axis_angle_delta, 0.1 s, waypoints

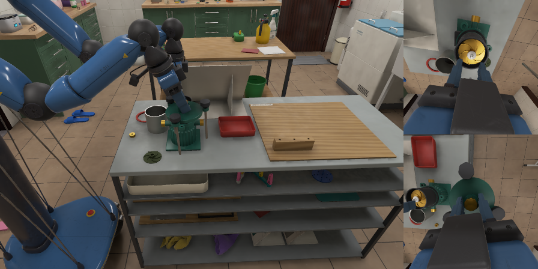R 671 -72 316, 38 10 -92, 24 -97 -1, 36. L 630 160 250, 0 0 -100, 1 -100 0, 39. Base. Camera 729 -718 682, -1 80 -59, 100 0 -1

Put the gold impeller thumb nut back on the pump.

right position: -0.1 0.0 0.3; rotation: 0.07 -1.00 -0.03 0.2; gripper: 0.0
left position: -5.1 0.3 -2.5; rotation: -0.01 0.66 0.75 0.5
base: 0.0 0.0 0.0
